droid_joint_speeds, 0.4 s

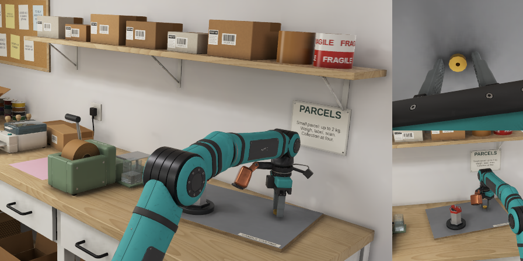R joints -4 30 66 0 83 -129, 949 56 888, 0 0 -100, -73 -68 0, 46. Camera -398 -683 1471, 76 62 -22, 64 -77 5

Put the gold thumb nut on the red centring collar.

[0.00, 0.00, 0.00, 0.00, 0.00, 0.00, 1.00]
